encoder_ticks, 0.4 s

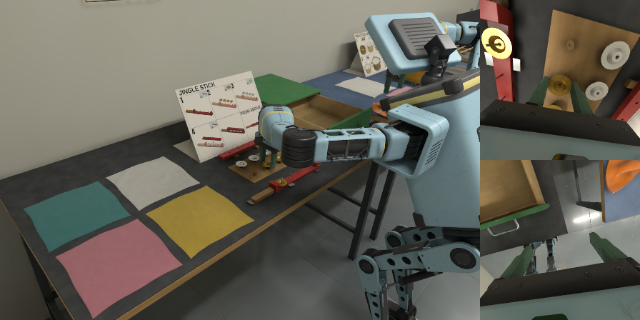R joints 14 131 35 122 129 -79 47, 394 -285 229, 0 0 -100, 0 -100 0, 110. L joints 124 68 -97 104 90 -84 -51, 495 389 33, 0 -1 -100, 100 5 0, 42. Torso joints 335. Base. Camera -328 1261 749, 64 -57 -51, -65 -76 3
2209,3536,2446,3439,3511,1152,2586,110,3462,2817,940,3234,3069,1088,1471,42,335,0,0,2048

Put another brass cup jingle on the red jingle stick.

2209,3536,2446,3439,3511,1152,2586,110,3479,2821,955,3238,3082,1060,1471,37,335,0,0,2048
